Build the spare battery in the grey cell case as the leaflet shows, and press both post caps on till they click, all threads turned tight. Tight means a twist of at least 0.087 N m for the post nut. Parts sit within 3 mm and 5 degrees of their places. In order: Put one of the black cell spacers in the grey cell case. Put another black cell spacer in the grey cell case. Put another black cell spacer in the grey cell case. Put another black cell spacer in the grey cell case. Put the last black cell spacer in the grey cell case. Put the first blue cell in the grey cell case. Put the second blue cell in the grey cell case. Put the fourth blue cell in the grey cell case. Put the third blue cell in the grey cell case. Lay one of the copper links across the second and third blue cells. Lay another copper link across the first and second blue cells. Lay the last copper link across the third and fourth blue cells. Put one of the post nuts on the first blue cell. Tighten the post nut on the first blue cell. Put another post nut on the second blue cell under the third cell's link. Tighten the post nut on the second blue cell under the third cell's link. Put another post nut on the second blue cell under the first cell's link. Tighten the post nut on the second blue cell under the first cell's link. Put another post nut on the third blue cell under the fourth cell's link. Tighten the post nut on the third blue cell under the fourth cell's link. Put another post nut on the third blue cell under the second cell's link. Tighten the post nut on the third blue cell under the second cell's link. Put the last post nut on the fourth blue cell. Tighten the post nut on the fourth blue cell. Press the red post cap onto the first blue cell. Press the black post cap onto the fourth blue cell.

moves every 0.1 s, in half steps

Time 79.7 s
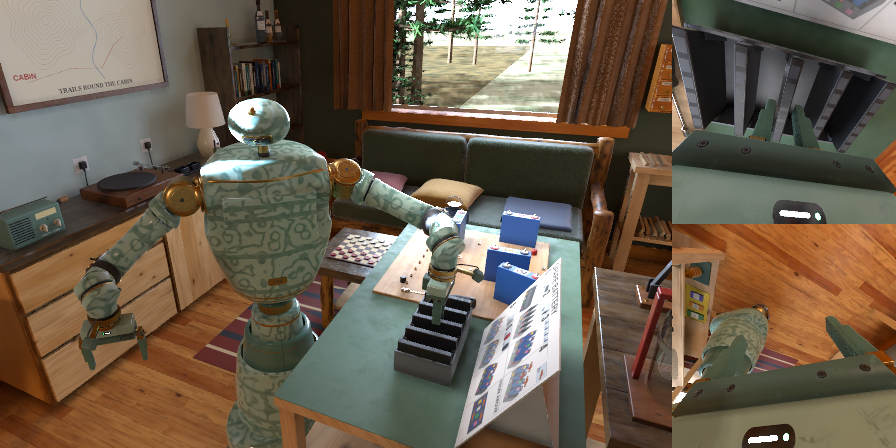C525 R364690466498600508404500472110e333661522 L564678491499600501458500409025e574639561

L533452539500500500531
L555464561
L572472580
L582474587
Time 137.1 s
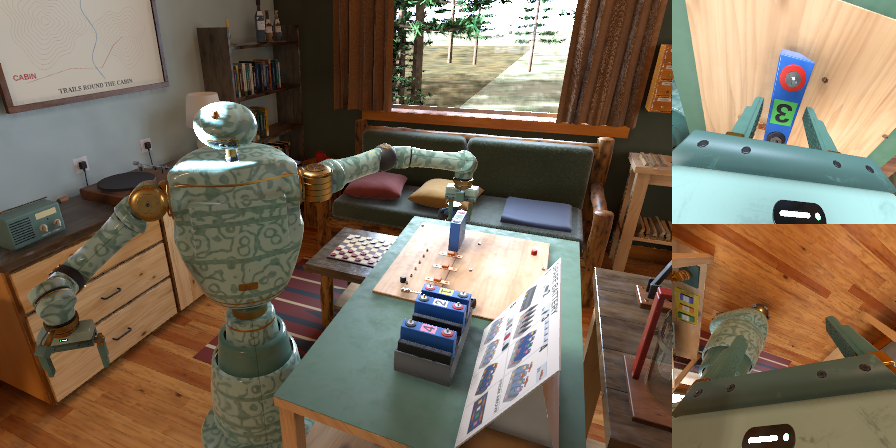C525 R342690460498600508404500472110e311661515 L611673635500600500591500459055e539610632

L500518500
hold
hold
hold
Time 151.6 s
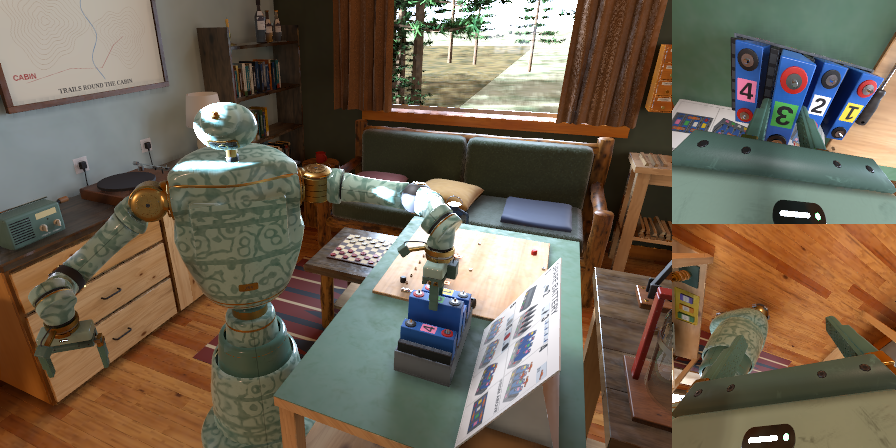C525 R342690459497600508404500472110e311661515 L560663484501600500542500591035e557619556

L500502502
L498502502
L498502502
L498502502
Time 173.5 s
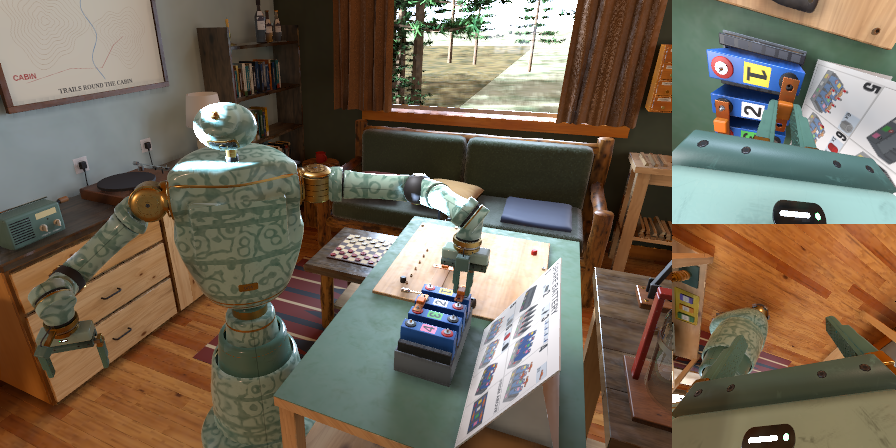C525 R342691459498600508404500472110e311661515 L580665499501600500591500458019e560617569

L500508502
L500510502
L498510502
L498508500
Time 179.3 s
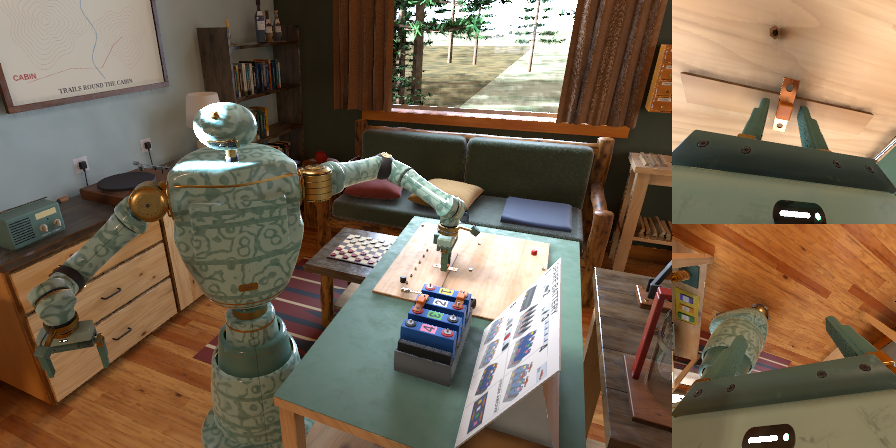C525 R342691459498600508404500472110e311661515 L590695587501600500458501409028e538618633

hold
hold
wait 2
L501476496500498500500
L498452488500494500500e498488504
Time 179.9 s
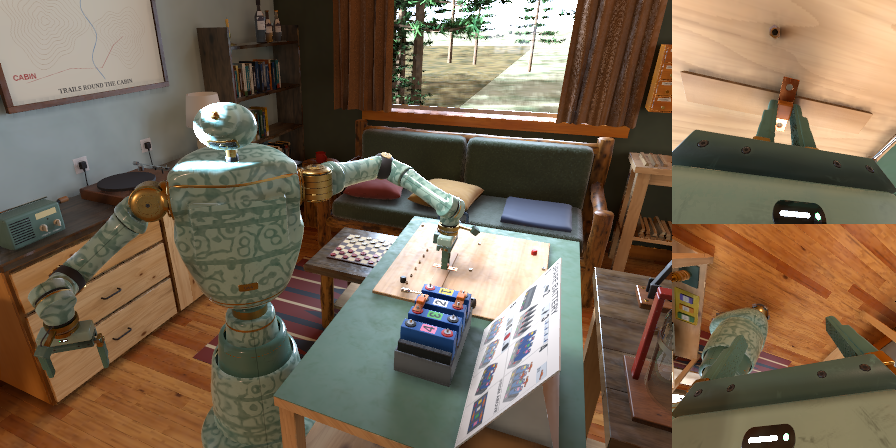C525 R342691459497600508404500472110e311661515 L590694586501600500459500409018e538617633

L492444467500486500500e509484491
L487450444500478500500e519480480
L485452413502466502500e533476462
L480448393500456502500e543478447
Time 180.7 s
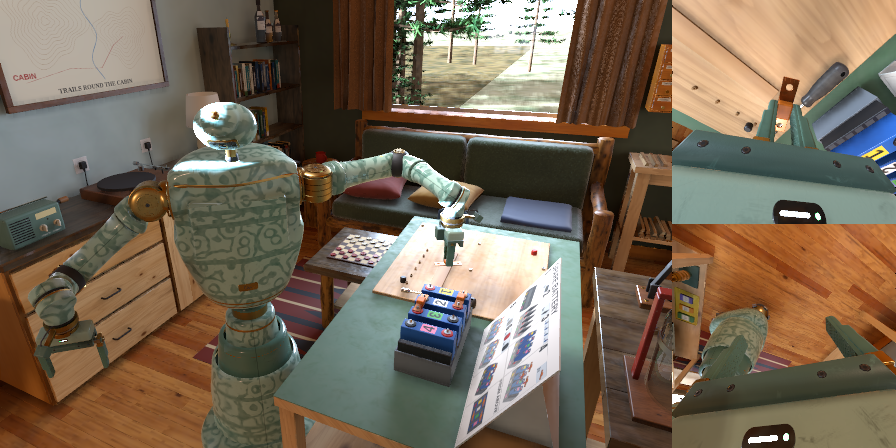C525 R342691459497600508404500472110e311661515 L583672550500600500509500400018e551611615

L477448382500450500500
L477448382500450500500
L477458382500452500500
L476466376498450500500
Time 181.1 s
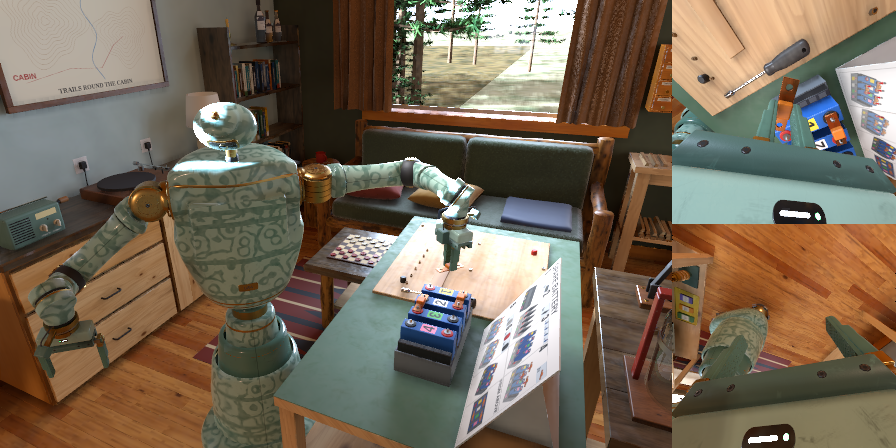C525 R342691460497600508404500472110e311661515 L578661525500600501543501410018e559613595

L476482374498450500500
L476492374498452500500e503508379
L474498370500452500500
L474498370498450498500
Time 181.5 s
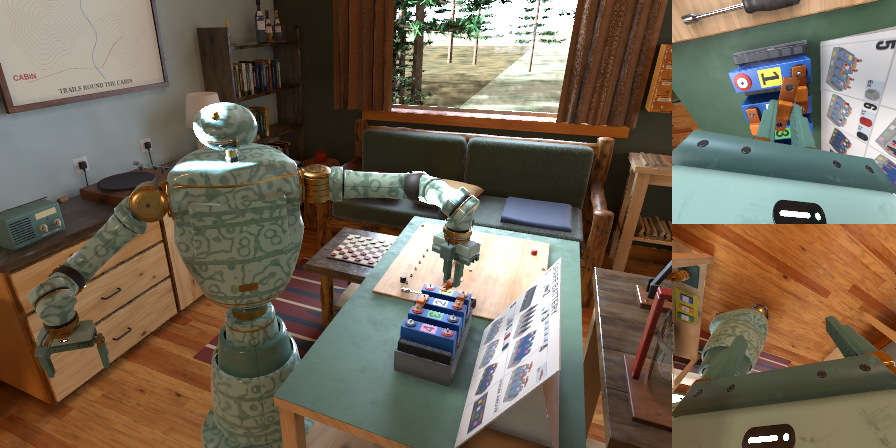C525 R342691460497600508404500472110e310661515 L573659498499600501572501430018e560616568

L475504380498454498500
L480508391498458498500
L486518420498468498500
L492524451498480498500
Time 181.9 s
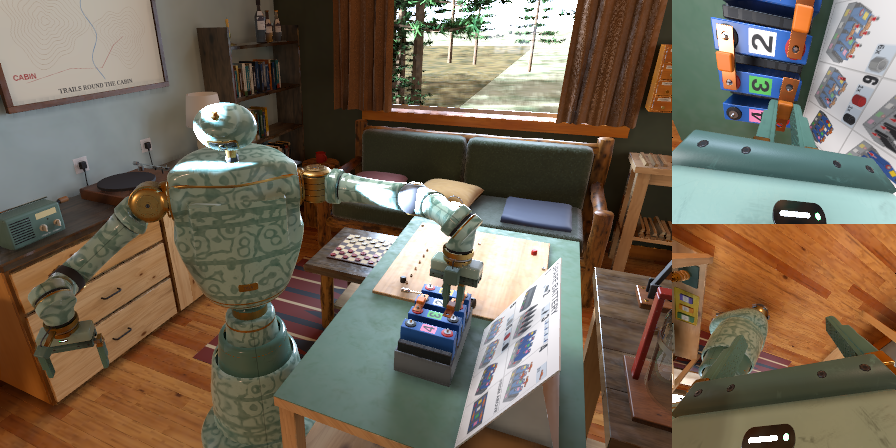C525 R342691459497600508404500472110e310661515 L568661475500600501589501454018e553616546

L499516478498490500500
L501506494498496500500
hold
hold
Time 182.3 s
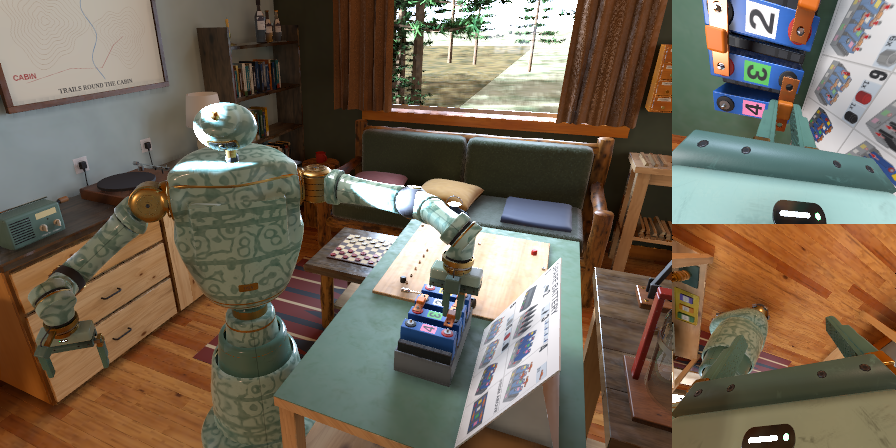C525 R342691459498600508404500472110e311661515 L568663472500600500591500458018e552617543

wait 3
L500498502
L500498502500500498500
L498500502
L498506502
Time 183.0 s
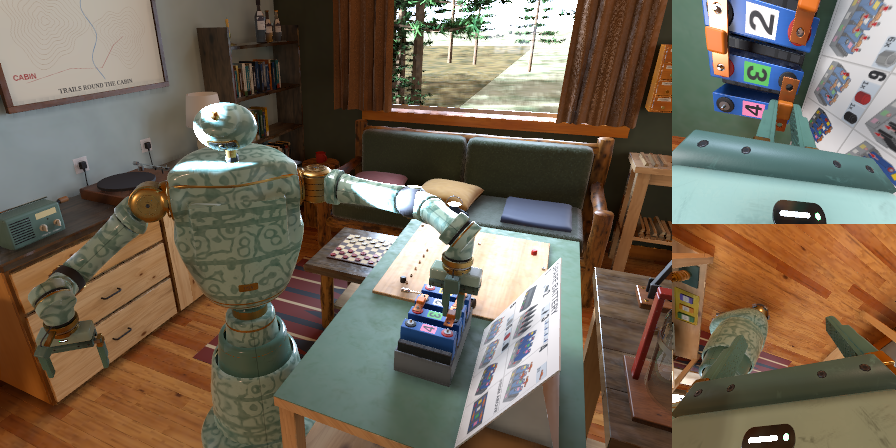C525 R342691459498600508404500472110e311661515 L568663472501600500591499458018e552617543

L500510502
L500510500
L500510500
L500510500
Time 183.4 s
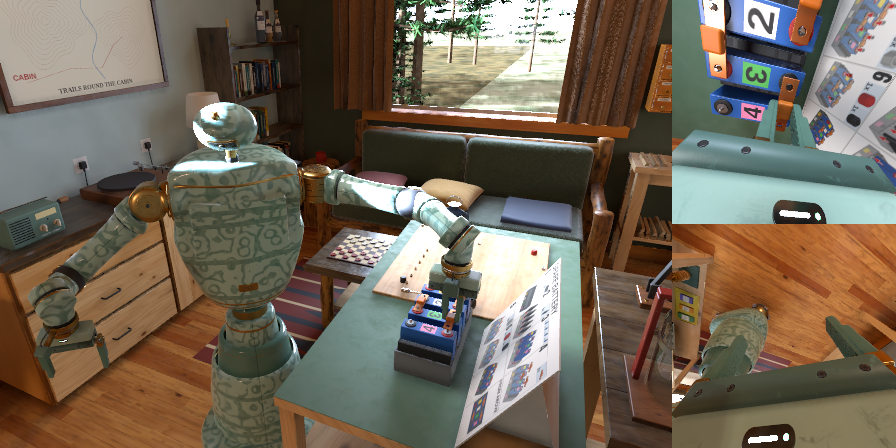C525 R342691459498600508404500472110e311661515 L567666472501600500591499458018e552618544

L500510502
L500510502
L500508502
L500506500
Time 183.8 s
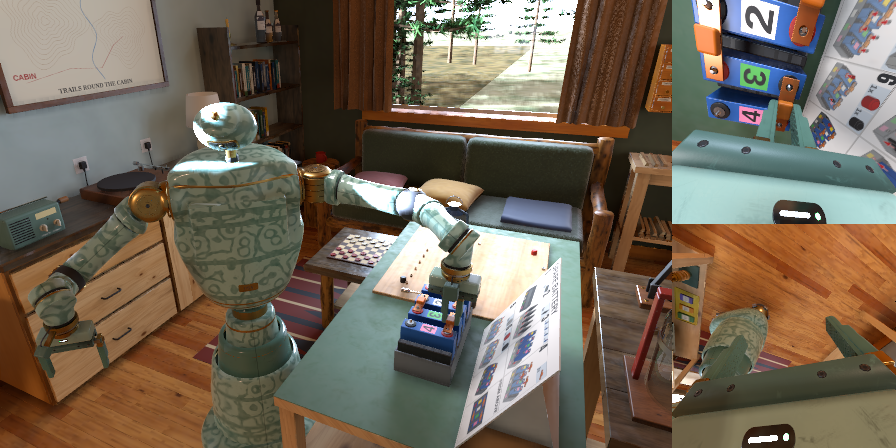C525 R342691459498600508404500472110e311661515 L567668473501600500591499458018e552619544

L500506500
hold
L500502502
hold
hold
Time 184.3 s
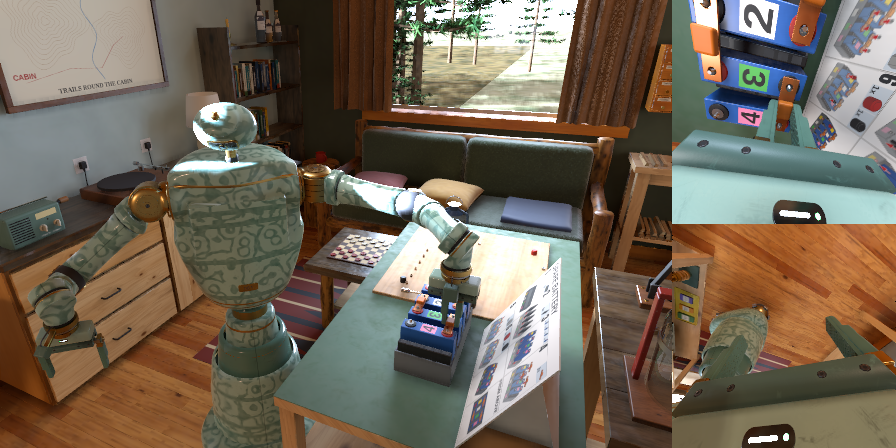C525 R342691459498600508404500472110e311661515 L567669473501600500591499458018e552619544

L500502500500500500511
hold
hold
hold
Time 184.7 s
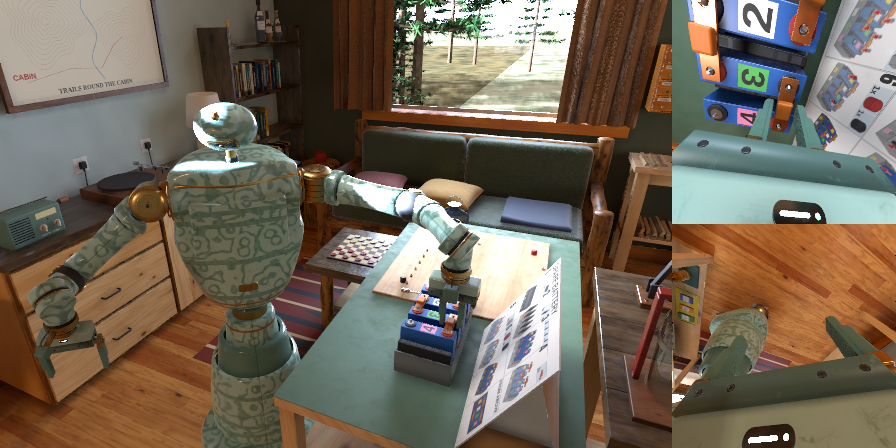C525 R342691459498600508404500472110e311661515 L568669472501600500591499458029e552619544

L499486504
L501464506
L506452515500498500500
L510458530
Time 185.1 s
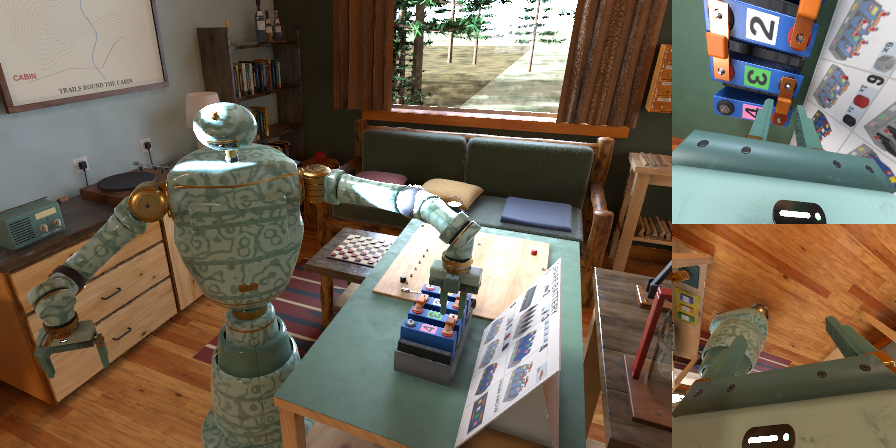C525 R342691459498600508404500472110e311661515 L568662474501600500591499459029e553617545

L521474557500496502500
L531488585500492502500
L539496606500490500500
L543498617502490500500
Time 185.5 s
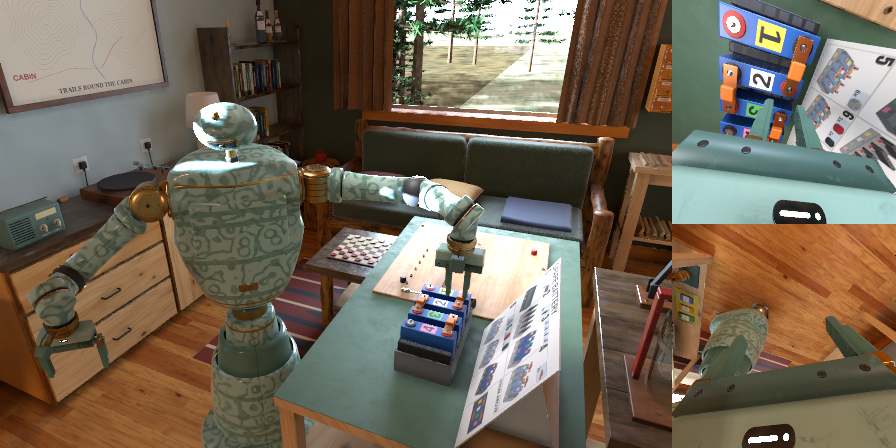C525 R342691459498600508404500472110e311661515 L575660493501600500593499464029e558616560

L545500621502490502500
L545502621502490502500
L545508621500490500500
L543520620500490500500
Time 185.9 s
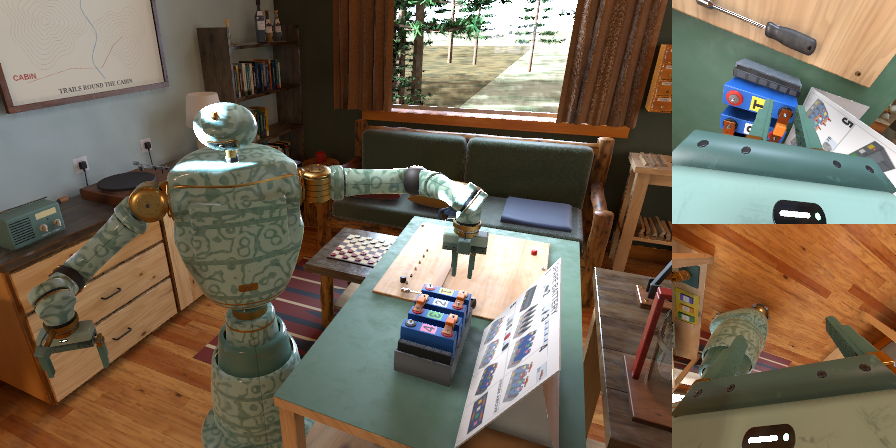C525 R342691459498600508404500472110e311661515 L585661517501600499596499470029e560615583

L543530618502490500500
L543536617502490500500
L544536613500490502500
L544536615500490502500
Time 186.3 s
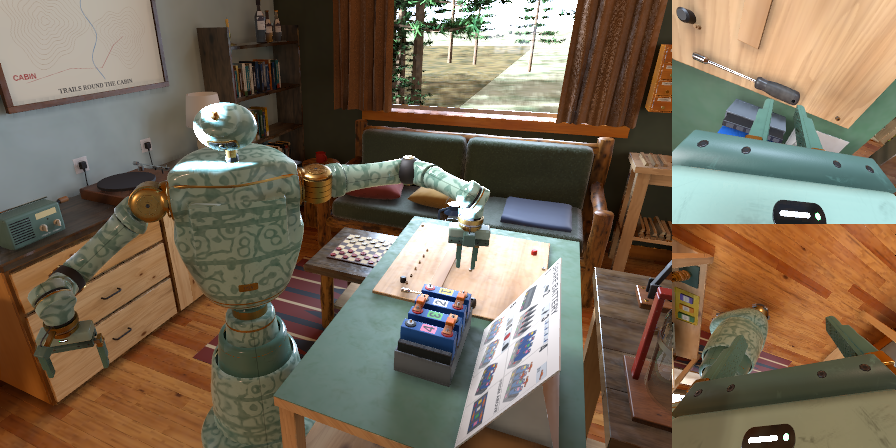C525 R342691459498600508404500472110e311661515 L594669542500600500597500477029e557612602

L543536617500488500500e475496567
L542538614500488500500
L542538612500490500500
L544538615500490500500
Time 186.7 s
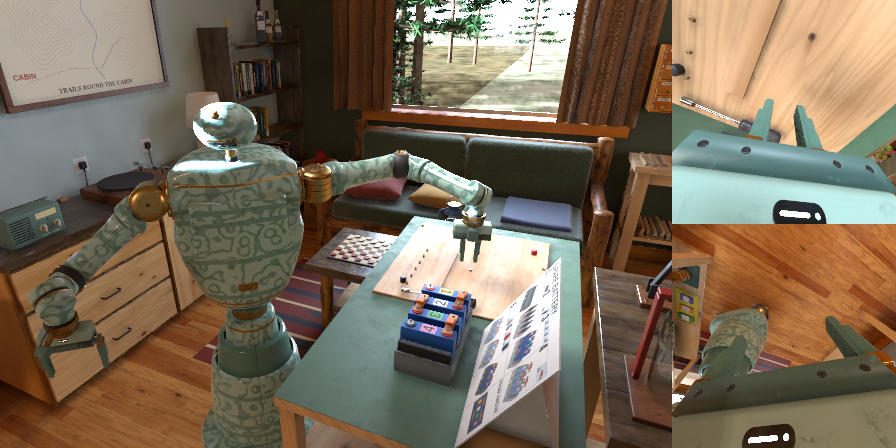C525 R342691459498600508404500472110e311661515 L603677566500600500599500485029e551611615

L542536612500490500500
L542538614500490500500
L542536610500490498500
L543536608500490498500e495516509
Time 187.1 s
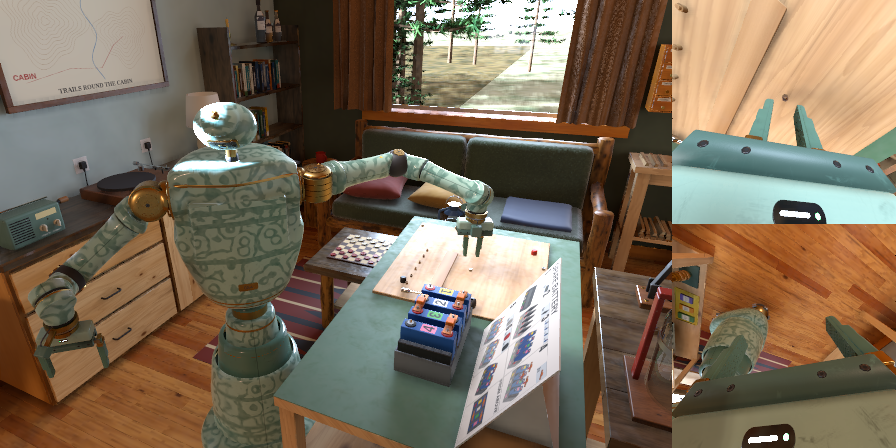C525 R342691459498600508404500472110e311661515 L612685589500600500600500492029e548612620

L535530591500492498500e500516502
L526522568500494500500e501512496
L515512538e503510494
L506504517502498498500
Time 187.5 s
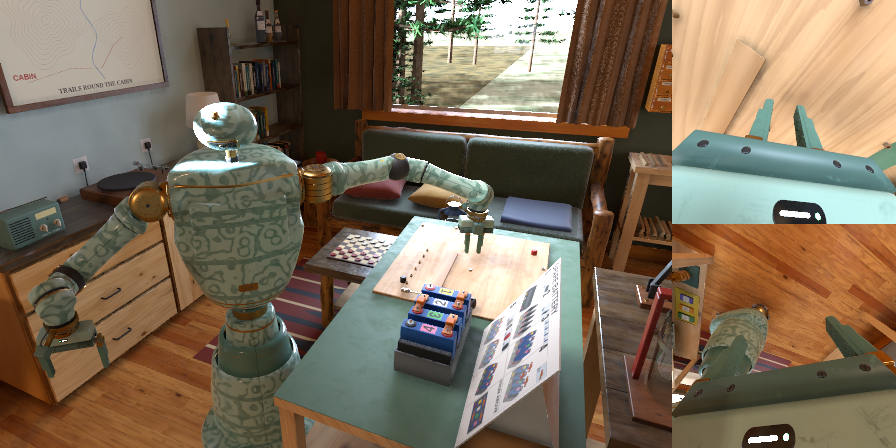C525 R342691460498600508404500472110e311661515 L617689602499600499600501496029e549615619

L502500502
hold
hold
L500500500 B498502500
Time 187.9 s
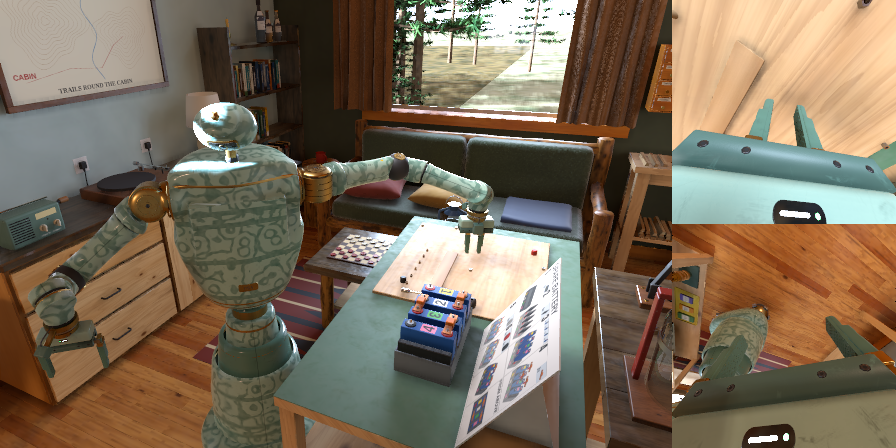C525 R342691459498600508404500472110e310661515 L617689602500600500600500496029e549615620

B493506500
B486512499
B479519499
B473524499
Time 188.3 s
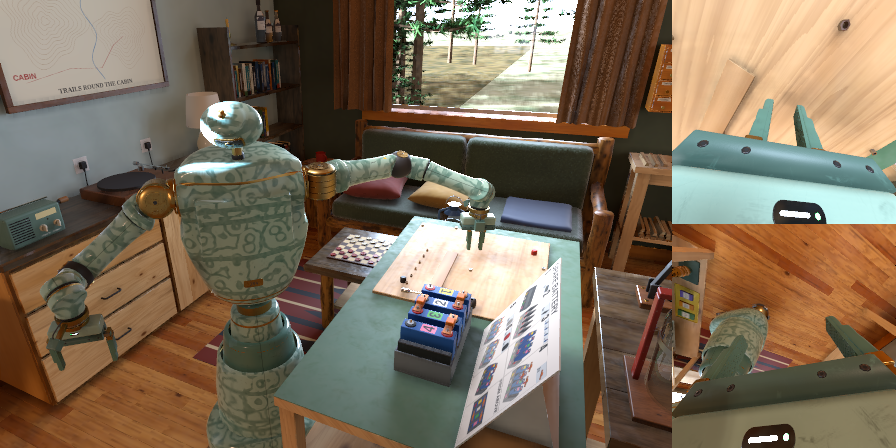C525 R346691468498600508404500472110e313661522 L621689610500600501600500496029e552615626

B469527499
B467529499
B468528499
B470526499
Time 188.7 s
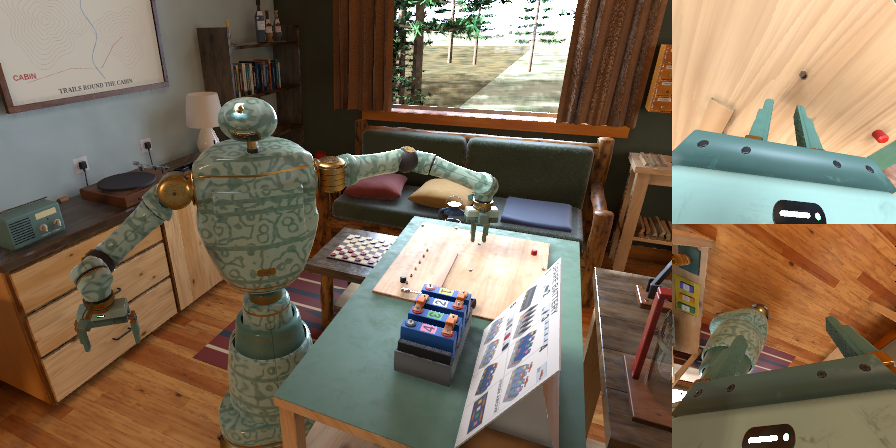C525 R353691484497600508404500473110e321661538 L628689625500600500600500495029e559615641

B474523499
B479519499
B487512499
hold
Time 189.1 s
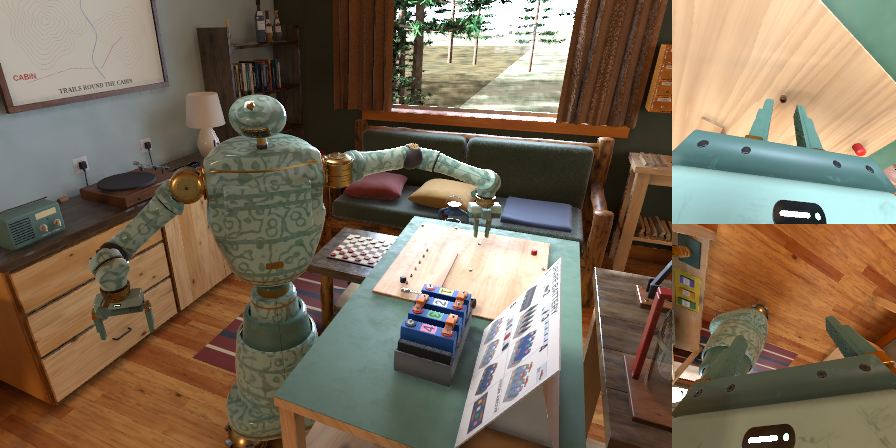C525 R357690494497600508404500473110e326661549 L633690634500600500600500495029e565615652

L498496498500500500500
hold
L500500502
hold
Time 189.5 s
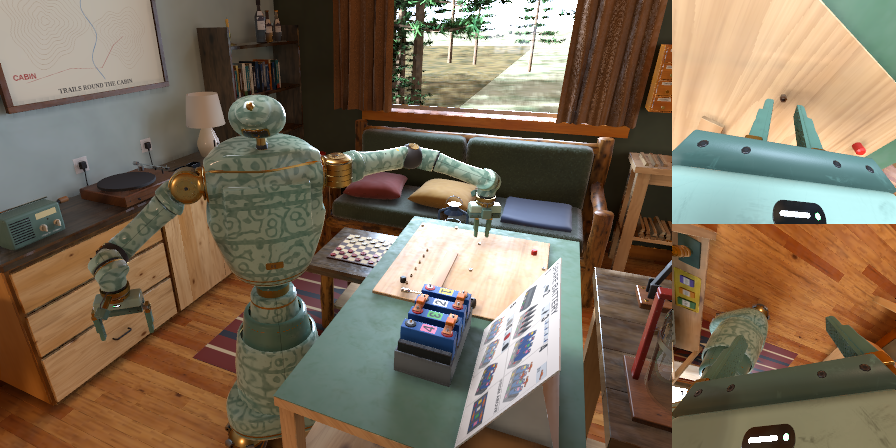C525 R357691494498600508404500473110e326661549 L633689634500600500600500495029e565615652

hold
hold
hold
hold
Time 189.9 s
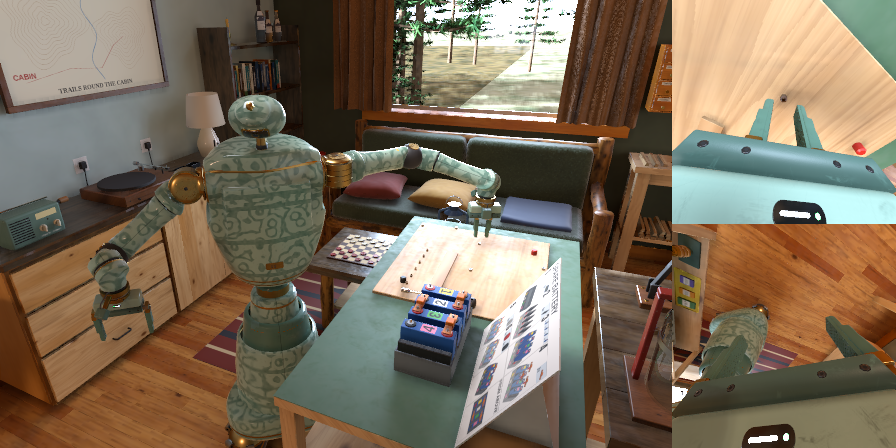C525 R357691493498600508404500473110e326661549 L633689634500600500600500495029e565615652

L498508502
L496514503
L498512502
hold
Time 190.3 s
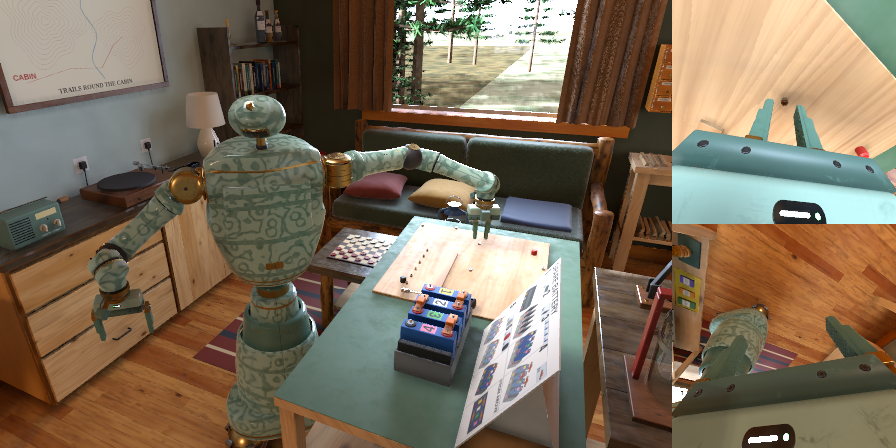C525 R357691493498600508404500473110e326661549 L632691634500600500600500495029e565615652

hold
hold
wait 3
L500500502500510500500
L500502502500522500500
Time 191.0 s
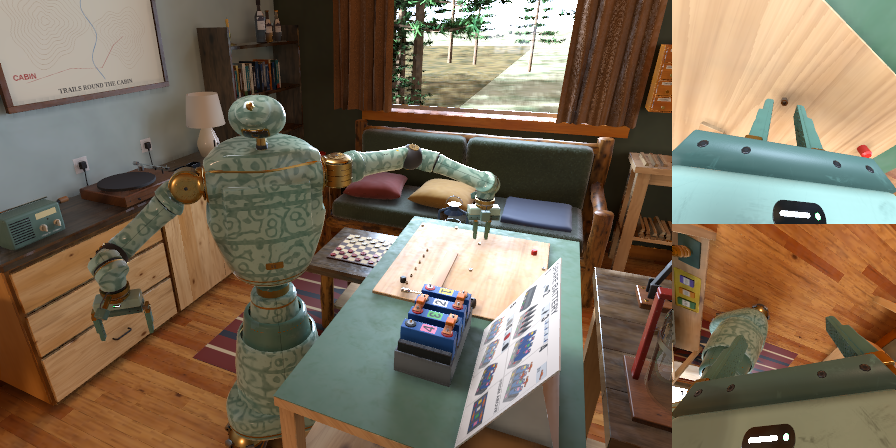C525 R357691493498600508404500473110e326661549 L632692634500600500600500490029e565615652

L500506502500530500500
L500508500500534500500
L500512500500528500500
L500516500500516500500
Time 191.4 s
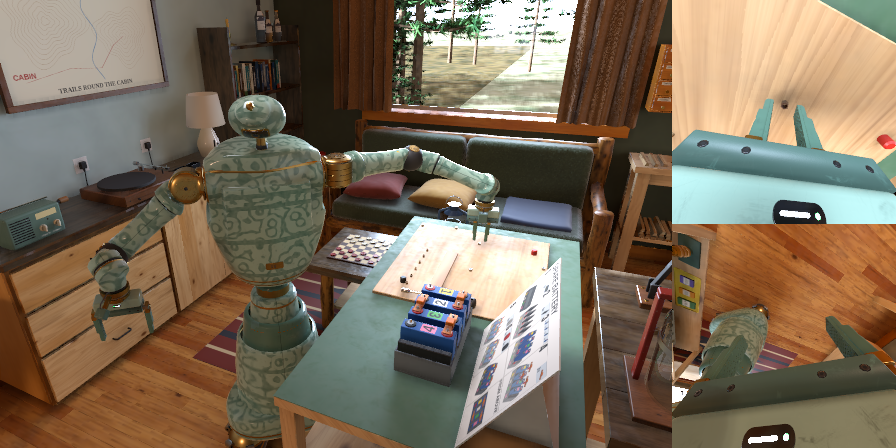C525 R357691493498600508404500473110e326661549 L632694634500600500595501470029e565616651

L500518500
L500520500500502500500
hold
L500504500
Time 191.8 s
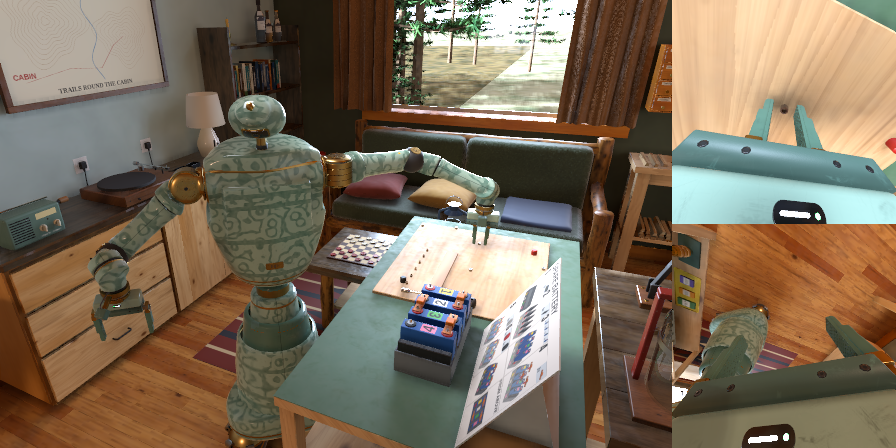C525 R357691493498600508404500473110e326661549 L633697634500600500595501468029e566618650

hold
L500500502500500500470
hold
L500498500
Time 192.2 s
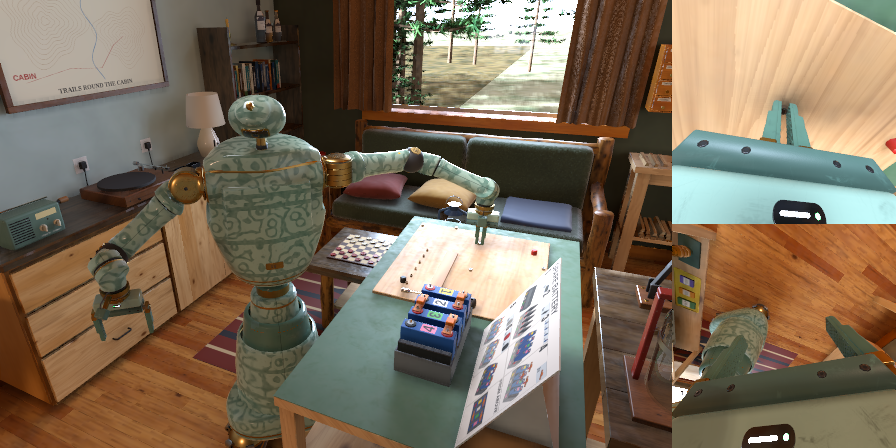C525 R357691493498600508404500473110e326661549 L632697634500600500595501468009e566618650

hold
hold
hold
L500476498
L501454494498496500500
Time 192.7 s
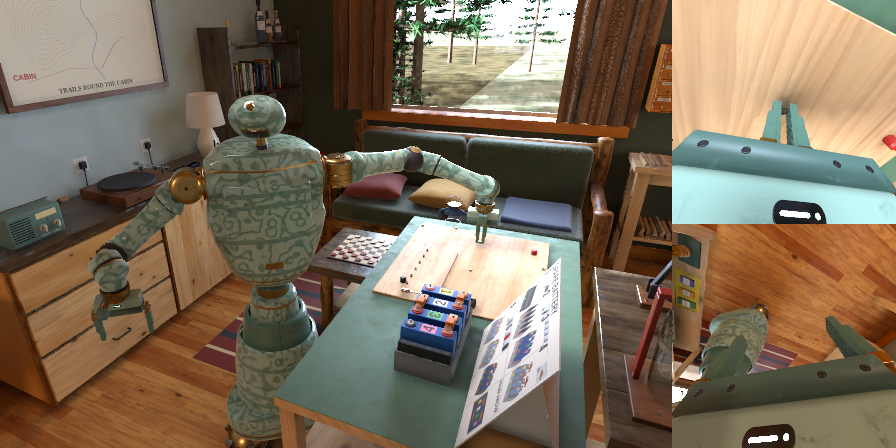C525 R357691493498600508404500473110e326661549 L633694634500600500595500468009e566617650

L500450482500490498500
L503458464500480500500
L504468434500466500500
L504474406500450502500
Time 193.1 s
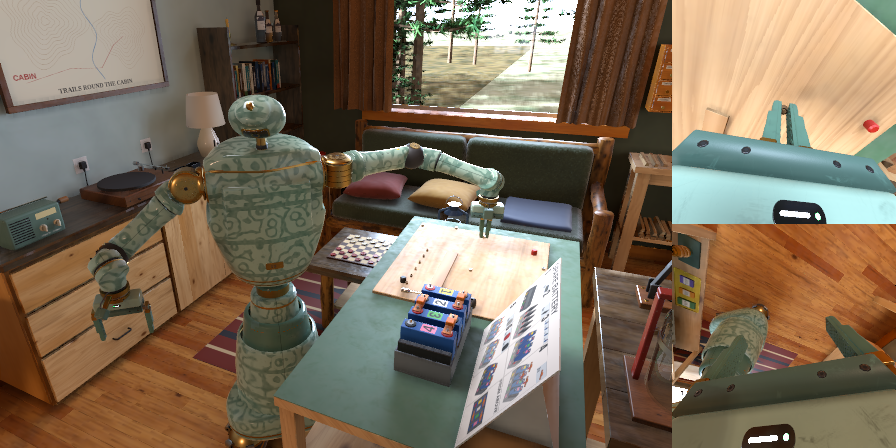C525 R357691493498600508404500473110e326661549 L633686624500600500599500487009e566614650

L500474387500440502500
L497474381500438500500
L493474378500436500500
L488474377500434500500
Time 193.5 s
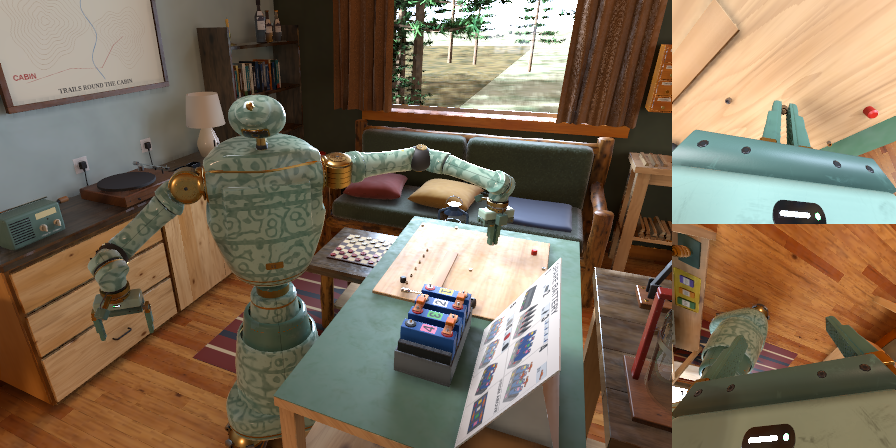C525 R357691493498600508404500473110e326661549 L632681598500600500594500533009e571613639

L483474379500434500500
L477474380500434500500
L471474383500434502500
L466474385500434502500
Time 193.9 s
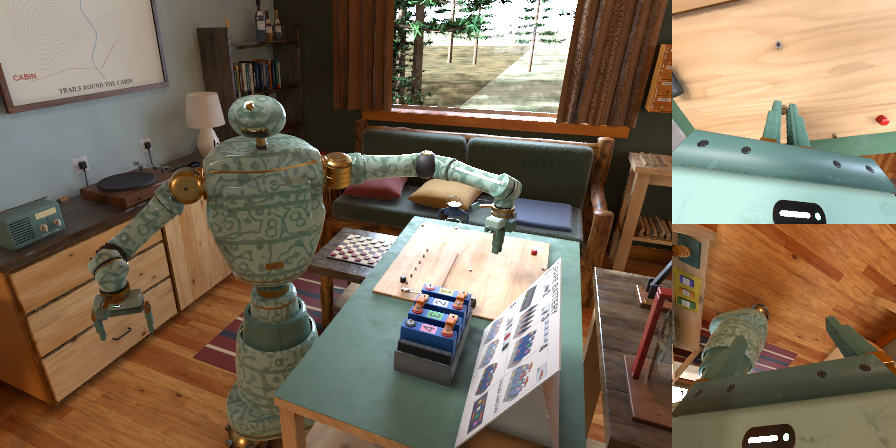C525 R357691493497600508404500473110e326661549 L627675573500600500569500573009e575615626

L460474386500434500500
L454474385500434500500e507498432
L448474386500432500500
L445472392500434500500
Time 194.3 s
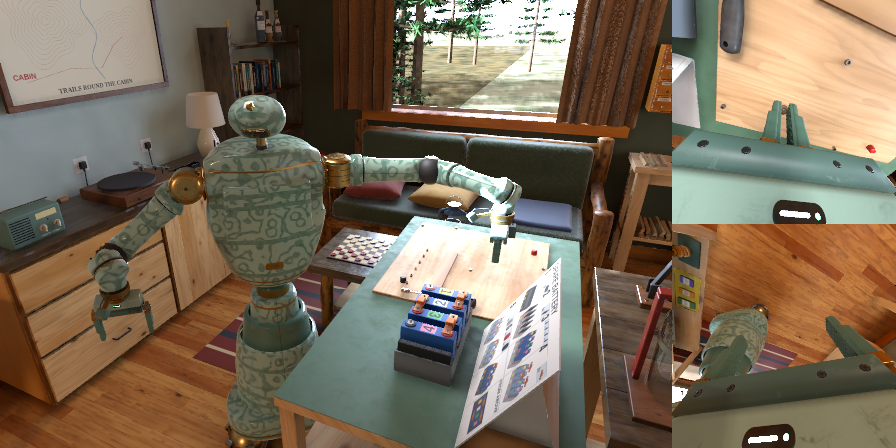C525 R357691493497600508404500473110e326661549 L617670549500600500527499596009e576615611

L439474395500434500500
L434474399500434500500
L426474400500434502500
L424474403500434502500
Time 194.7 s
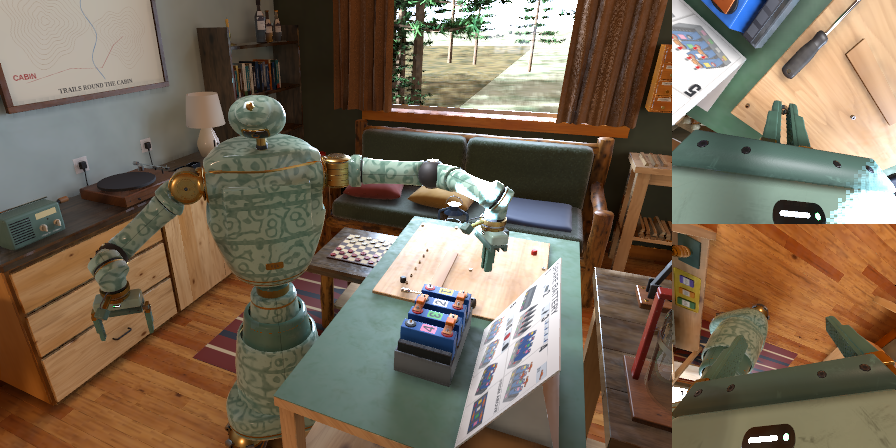C525 R357691493497600508404500473110e326661549 L603664528500600501480499598009e575614596

L419474405500434500500
L421476411500436500500
L429484428500444500500
L442494446500456500500
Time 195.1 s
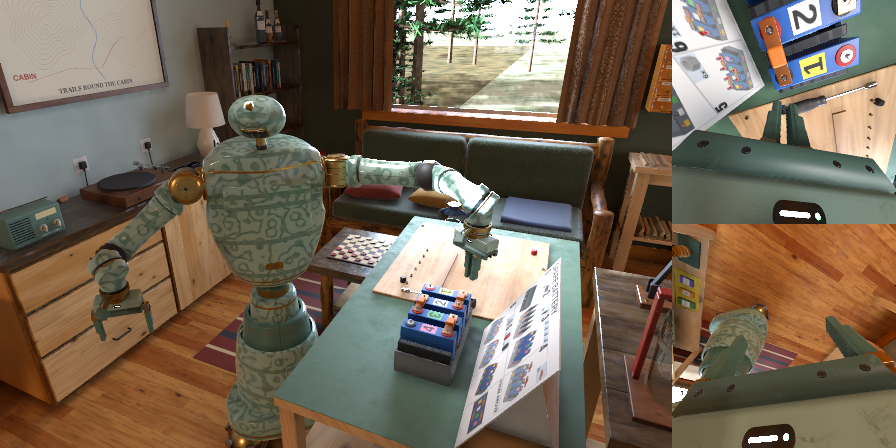C525 R357691493498600508404500473110e326661549 L587660510500600501441499581009e570610582

L462508465498472502500
L480520481498484502500
L493518493
L496506498500498500500
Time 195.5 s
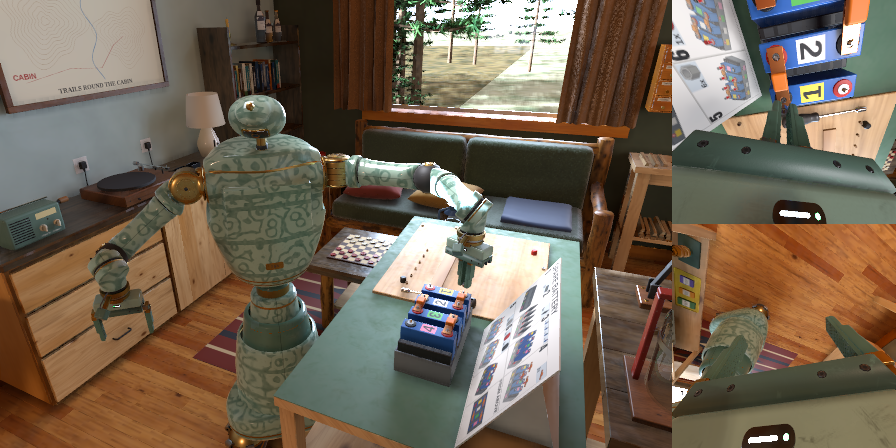C525 R357691493498600508404500473110e326661549 L583663506500600500433500574009e568611578

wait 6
L500500502
hold
L500498502
L500498502
hold
hold
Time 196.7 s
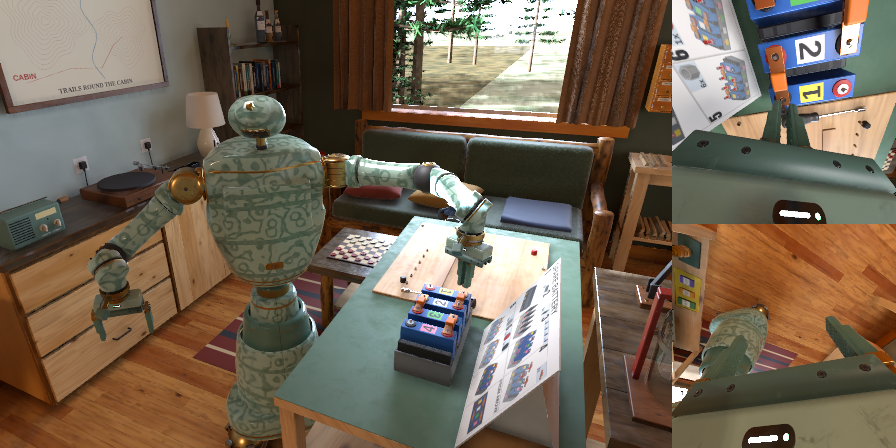C525 R357691493498600508404500473110e326661549 L583663507500600500433499574009e569611578

hold
L498498498498500498500
L497500496499500496500
L498504498
L500506500
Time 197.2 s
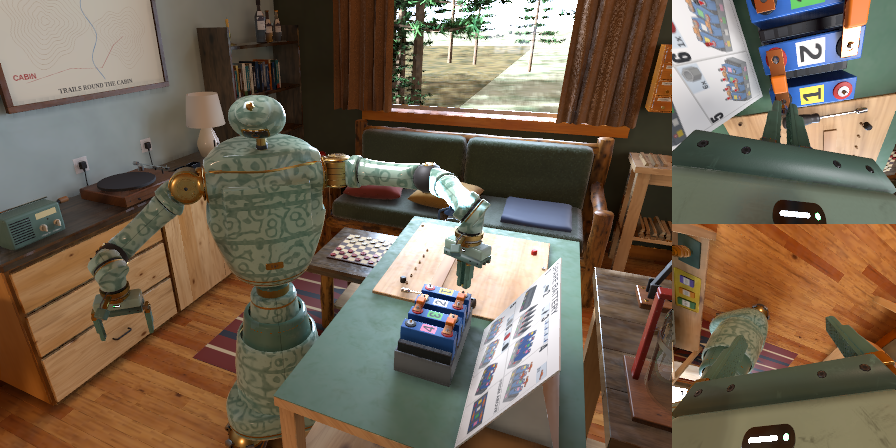C525 R357691493498600508404500473110e326661549 L583664506502600500433501574009e568611578

L500508500
L500506500
L500504500
L500502502
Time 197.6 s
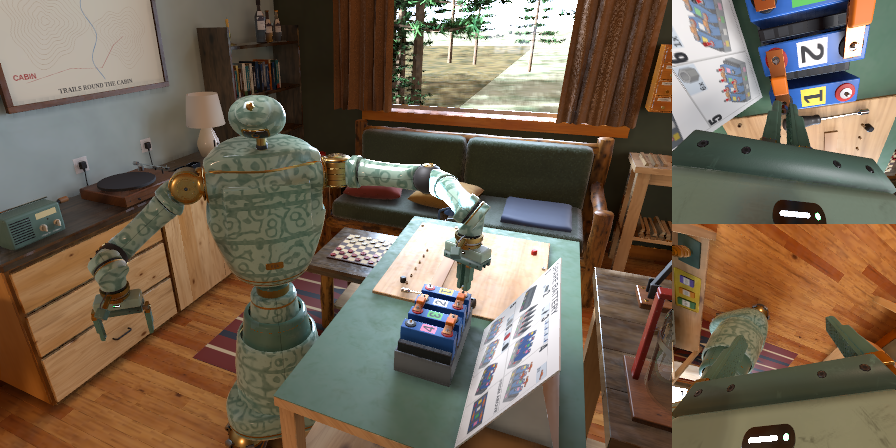C525 R357691493498600508404500473110e326661549 L583665506501600500433501574009e568612578

L500504502
L500504502
L500502500
L500502500
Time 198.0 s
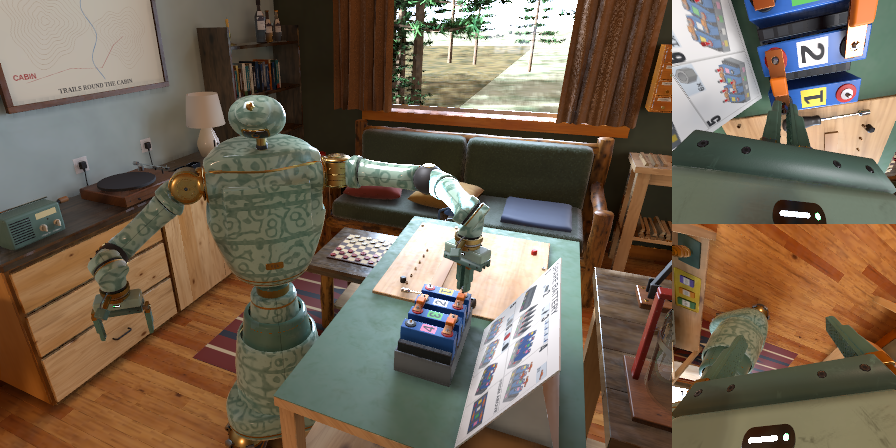C525 R357691493498600508404500473110e326661549 L583666506501600500433501574009e569612578

hold
L500502502
L500502502
L500502502
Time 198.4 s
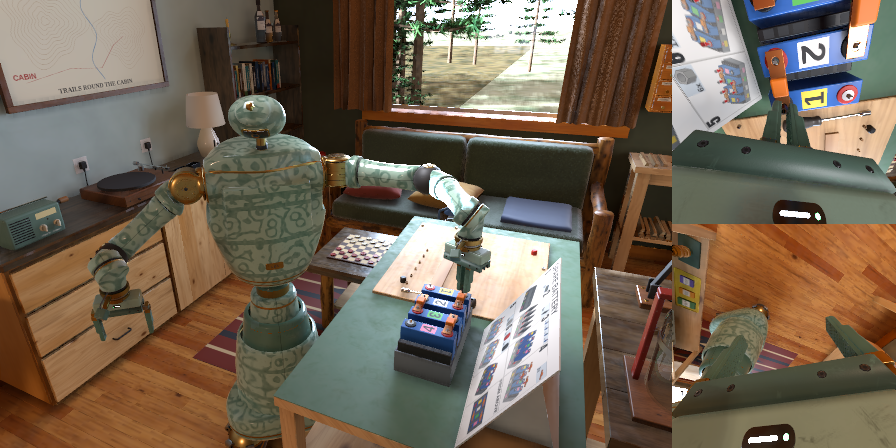C525 R357691493498600508404500473110e326661549 L583667506502600500433501574009e569612578

L500502502
L500504502
hold
L500500502
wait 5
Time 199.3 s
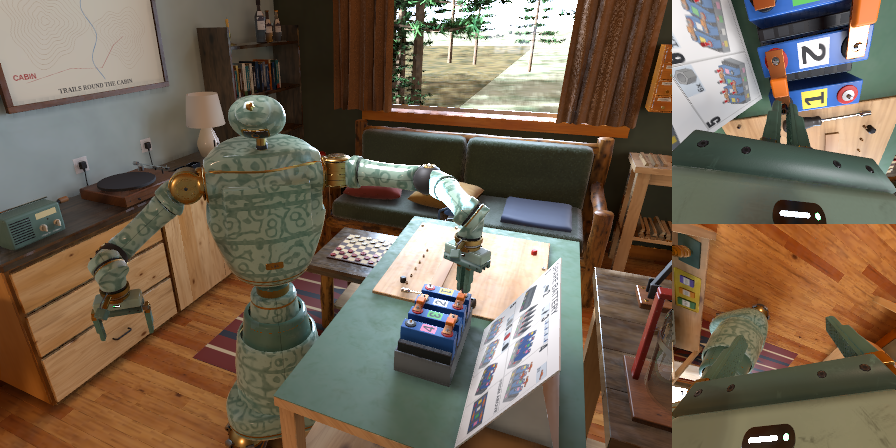C525 R357691493498600508404500473110e326661549 L583667506502600500433501574009e569612578

L500500502500546500500
L500500502498590500500
L500498502498610500500
L500498502500610500500
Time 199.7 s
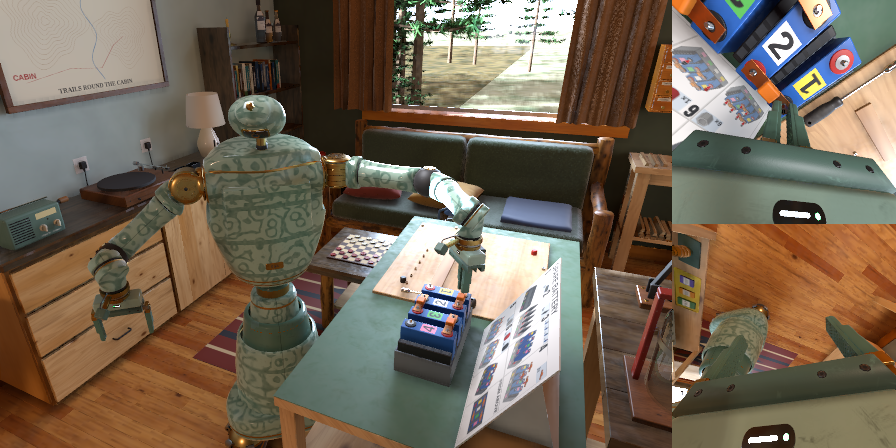C525 R357691493498600508404500473110e326661549 L583667506501600499488501599009e569614578

L500498500500610500500
L500498500498610500500
L500498500498610500500
L500498500498610500500
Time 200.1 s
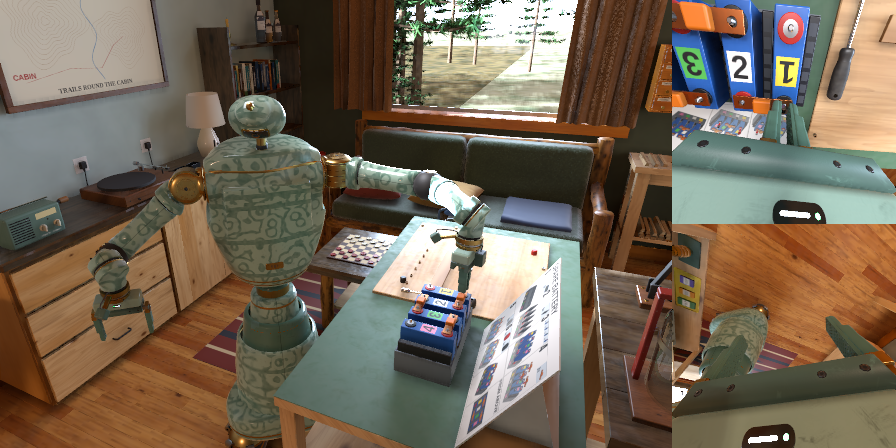C525 R357691493498600508404500473110e326661549 L583667506500600499563501578009e569617578

L500498500498612500500
L500498500498612500500
L500498500498612500500
L498498498498612500500
